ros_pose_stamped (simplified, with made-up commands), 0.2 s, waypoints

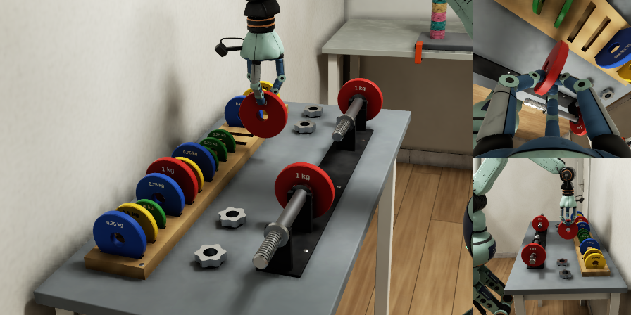R 508 -118 156, 0 1 -100, -1 -100 -1, 6, tips 0 -20 146, 4 4 145, -5 4 145. Base. Camera 50 1155 635, 35 -84 -42, -93 -36 -6
pose: {position: {x: 0.5077, y: -0.1182, z: 0.1564}, orientation: {x: -1.000, y: 0.003, z: 0.001, w: 0.005}}
gripper: {position: 0.0063}
thumb: {thumb_x: 0.0000, thumb_y: -0.0203, thumb_z: 0.1460}
index: {index_x: 0.0044, index_y: 0.0044, index_z: 0.1453}
middle: {middle_x: -0.0053, middle_y: 0.0045, middle_z: 0.1447}
base: {forward: 0.0000, left: 0.0000, turn_left: 0.000}

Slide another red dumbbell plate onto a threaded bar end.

pose: {position: {x: 0.4373, y: -0.1026, z: 0.1664}, orientation: {x: -1.000, y: 0.003, z: 0.004, w: 0.006}}
gripper: {position: 0.0278}
thumb: {thumb_x: 0.0000, thumb_y: 0.0078, thumb_z: 0.1291}
index: {index_x: -0.0255, index_y: -0.0150, index_z: 0.1145}
middle: {middle_x: 0.0243, middle_y: -0.0139, middle_z: 0.1159}
base: {forward: 0.0007, left: 0.0006, turn_left: 0.000}
